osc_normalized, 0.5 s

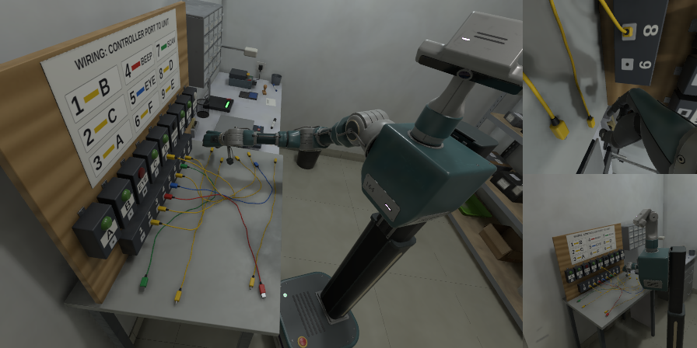R 433 -682 834, -15 -73 -67, 98 -21 0, 16, tips 16 25 125, 15 68 126, 7 43 74, -10 40 66, -22 39 59. Base. Camera 610 337 1562, -32 -69 -65, -94 30 15

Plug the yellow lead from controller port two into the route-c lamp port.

[-0.015, -0.106, -0.175, 0.004, 0.004, -0.231, 0.67, 0.000, 0.000, 0.000, 0.000, 0.000, 0.000, 0.000, 0.000, 0.000, 0.000, 0.000, 0.000, 0.000, 0.000, 0.000, 0.000, 0.000, 0.000]
